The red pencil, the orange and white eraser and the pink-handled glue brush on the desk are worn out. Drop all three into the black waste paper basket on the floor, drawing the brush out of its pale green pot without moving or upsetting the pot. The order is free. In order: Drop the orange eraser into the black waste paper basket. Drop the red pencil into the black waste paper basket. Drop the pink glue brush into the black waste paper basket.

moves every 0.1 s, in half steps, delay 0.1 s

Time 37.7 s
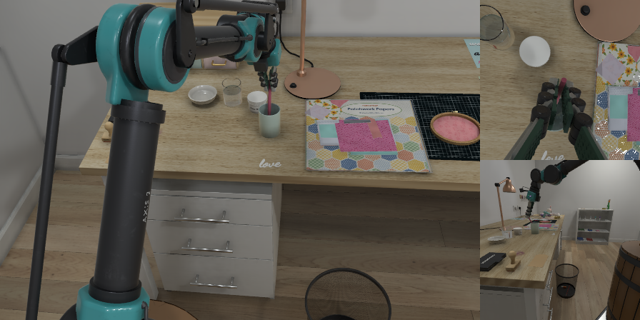C542 R507681523513593533596496474006

R500454508
R501446510
R502440512
R502436514
R502440512
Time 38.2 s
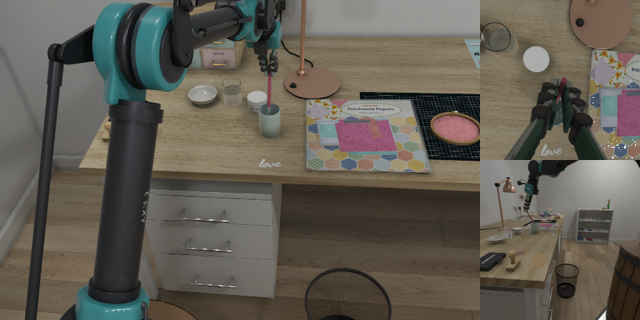C542 R507667527513594533596496474006

R501448510
R500456508
R502464506
R501478504
hold
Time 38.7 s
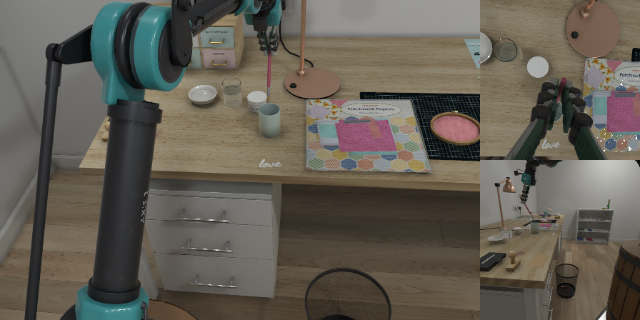C542 R508656530513593533596496474006

hold
hold
R506492473500502500500
R510488446
R516488424500504500500
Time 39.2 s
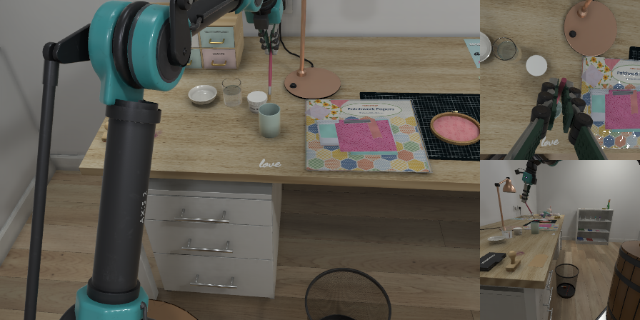C542 R509654522513593534596496473006

R520492412498506501500
R526502402498506501500
R526512397498506501500
R529522399498508501500
R528532403496508501500
